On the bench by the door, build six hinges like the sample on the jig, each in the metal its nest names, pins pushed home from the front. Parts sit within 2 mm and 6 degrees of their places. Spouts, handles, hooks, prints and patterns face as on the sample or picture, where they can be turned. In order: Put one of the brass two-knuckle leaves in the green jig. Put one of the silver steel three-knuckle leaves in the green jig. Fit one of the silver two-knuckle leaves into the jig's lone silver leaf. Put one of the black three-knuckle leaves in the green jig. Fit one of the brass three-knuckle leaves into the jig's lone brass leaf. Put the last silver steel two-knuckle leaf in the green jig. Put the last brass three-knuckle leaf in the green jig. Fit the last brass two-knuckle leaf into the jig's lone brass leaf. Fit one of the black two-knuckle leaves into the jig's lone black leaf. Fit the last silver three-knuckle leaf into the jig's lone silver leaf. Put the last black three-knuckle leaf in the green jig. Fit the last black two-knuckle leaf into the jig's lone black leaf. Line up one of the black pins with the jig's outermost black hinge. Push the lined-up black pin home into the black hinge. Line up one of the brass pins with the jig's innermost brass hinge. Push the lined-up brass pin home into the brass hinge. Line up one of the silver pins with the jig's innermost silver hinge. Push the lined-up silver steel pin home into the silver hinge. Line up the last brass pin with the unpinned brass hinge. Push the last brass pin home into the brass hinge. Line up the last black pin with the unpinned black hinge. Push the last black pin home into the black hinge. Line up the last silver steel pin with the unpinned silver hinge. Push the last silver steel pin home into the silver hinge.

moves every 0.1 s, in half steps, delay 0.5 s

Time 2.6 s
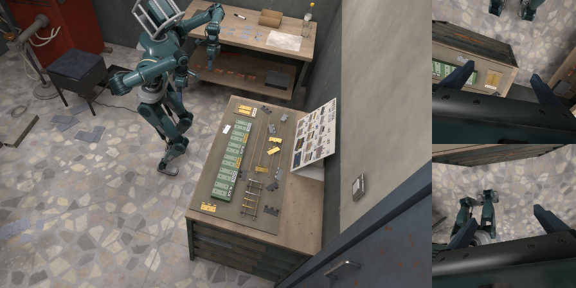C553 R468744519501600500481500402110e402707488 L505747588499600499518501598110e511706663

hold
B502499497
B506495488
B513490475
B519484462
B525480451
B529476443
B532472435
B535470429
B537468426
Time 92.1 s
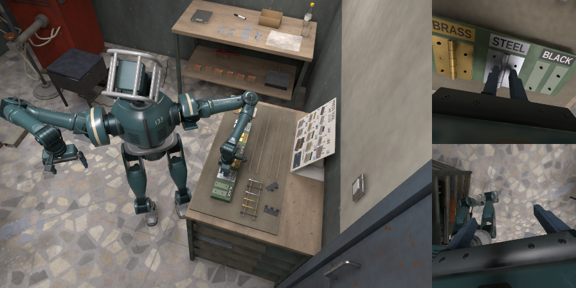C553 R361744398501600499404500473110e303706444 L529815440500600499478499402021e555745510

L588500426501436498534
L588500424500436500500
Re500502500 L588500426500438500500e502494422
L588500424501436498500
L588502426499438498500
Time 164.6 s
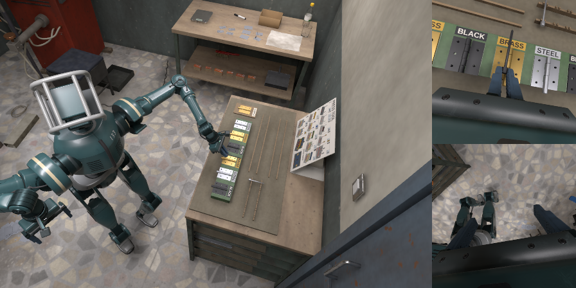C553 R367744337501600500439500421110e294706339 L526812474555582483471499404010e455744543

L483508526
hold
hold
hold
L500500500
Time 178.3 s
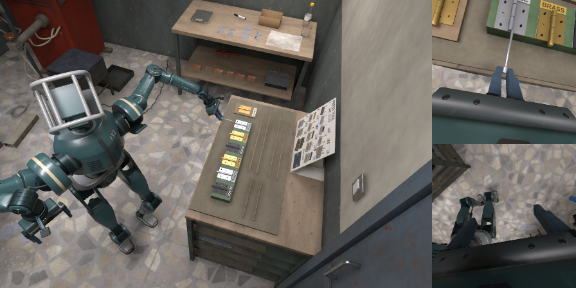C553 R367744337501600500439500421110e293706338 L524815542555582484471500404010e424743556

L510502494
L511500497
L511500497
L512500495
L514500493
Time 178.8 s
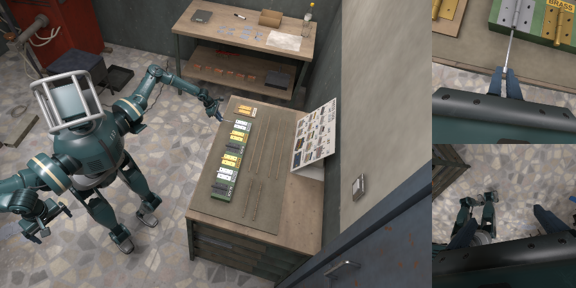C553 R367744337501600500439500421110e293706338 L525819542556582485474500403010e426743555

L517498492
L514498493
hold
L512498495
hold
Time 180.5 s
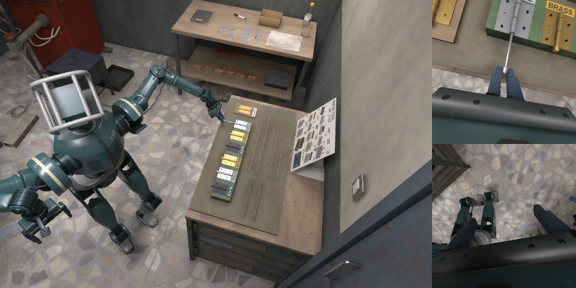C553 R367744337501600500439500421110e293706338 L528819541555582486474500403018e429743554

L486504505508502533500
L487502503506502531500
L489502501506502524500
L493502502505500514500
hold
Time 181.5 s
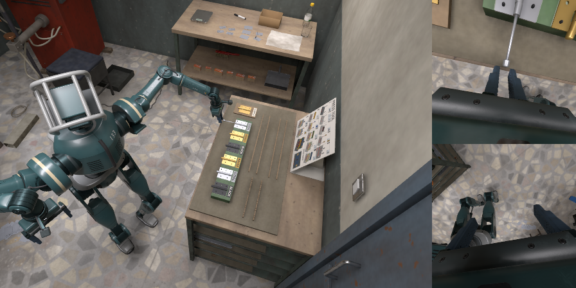C553 R367744337501600500439500421110e294706338 L523820542525596493472500404018e439741551

L502500501
L507500496
L515498491
L526498488
L537496485
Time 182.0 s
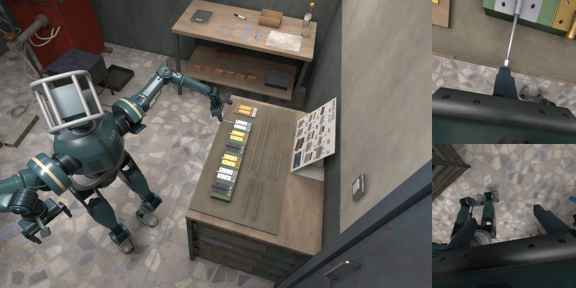C553 R367744337501600500439500421110e293706338 L523820542525596493472500404000e439741551

L549496480
L553496481
L555496481
L555496481
L553496481
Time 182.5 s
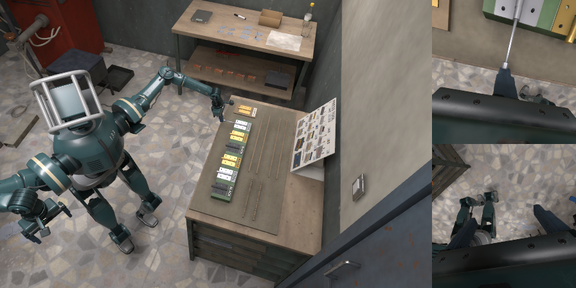C553 R367744337501600500439500421110e294706338 L527820541524597494473500404000e443741549

L551496480
L544496483
L537496485
hold
L521496491498502493500
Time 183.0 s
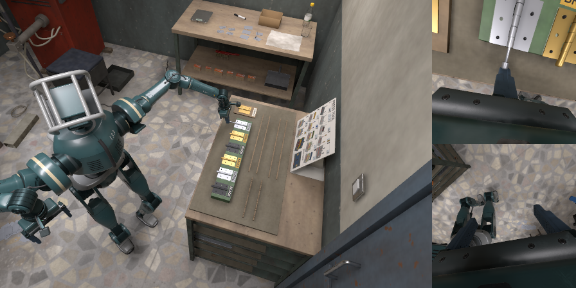C553 R367744337501600500439500421110e293706338 L537820538523597494473500404000e453743544

hold
L519496491
hold
hold
L510496492
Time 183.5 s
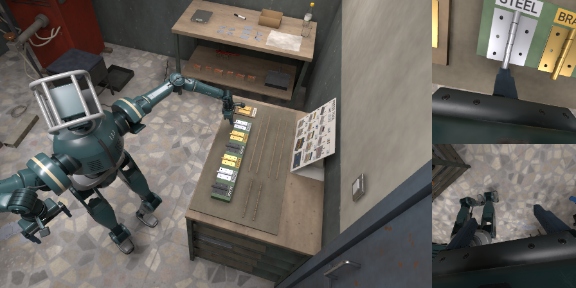C553 R367744337501600500439500421110e294706338 L541820537522597494472500404000e457744541

L499494496498500493540
L488490499497500495540
L478482505499500496540
L468464510501500498540e457496530
L462444513500500500540e451496530
L453426514500500500535e442496532
L448416515
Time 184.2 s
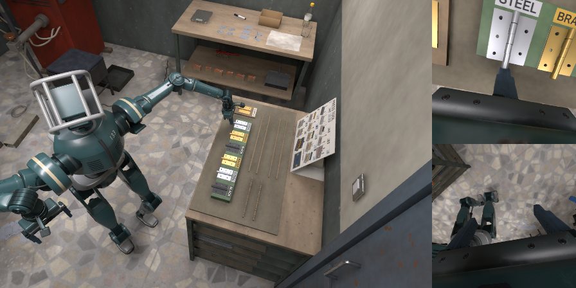C553 R367744337501600500439500421110e293706339 L541820536524597493472500404003e455744542

L451420514
L457430514
L471454509
L484476504
hold
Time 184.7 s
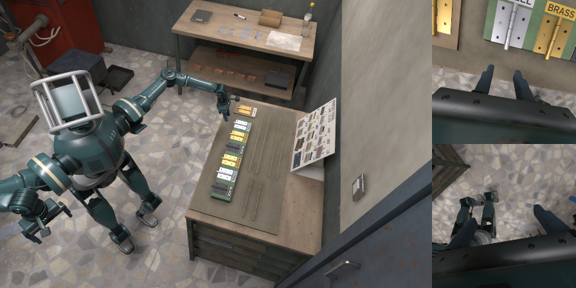C553 R367744337501600500439500421110e294706339 L530805539526596493472500404048e440742551

hold
L501500498
hold
hold
hold
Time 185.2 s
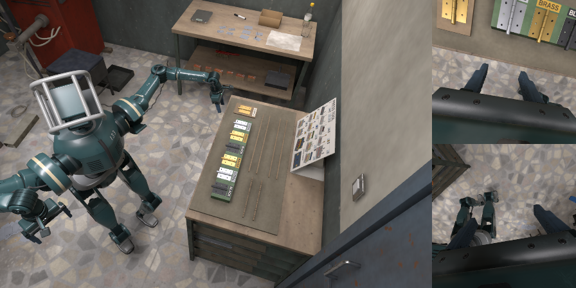C553 R367744337501600500439500421110e294706339 L522792542526596493472500404061e433740553

hold
hold
hold
hold
hold
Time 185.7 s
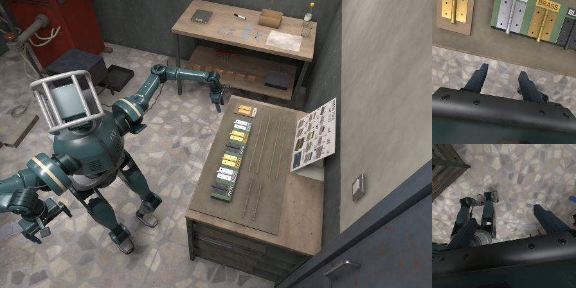C553 R367744337501600500439500421110e293706338 L522792542525596493472500404061e433740553

hold
hold
hold
hold
hold
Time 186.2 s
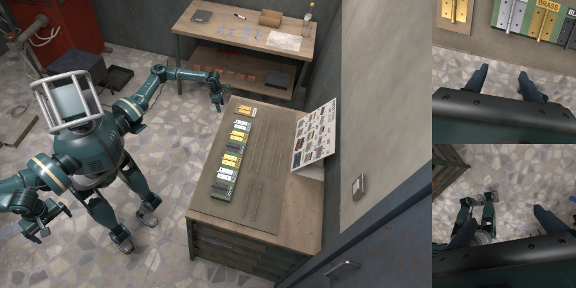C553 R367744337501600500439500421110e293706338 L522792542525596493472500404061e433740553

done
